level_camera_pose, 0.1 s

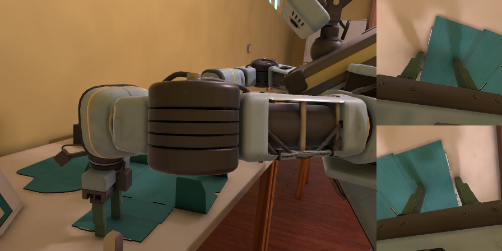R 24 340 1134, -2 100 -7, 38 7 92, 61. L -137 340 637, 3 100 7, 22 -8 97, 60. Base. Camera 1135, 1 21 98, 100 -6 0
R506585534498600493538507592061 L466585409503600507522492597060 B500500500

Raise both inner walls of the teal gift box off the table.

R506586531497600492538509592060 L466586411503600508522491597060
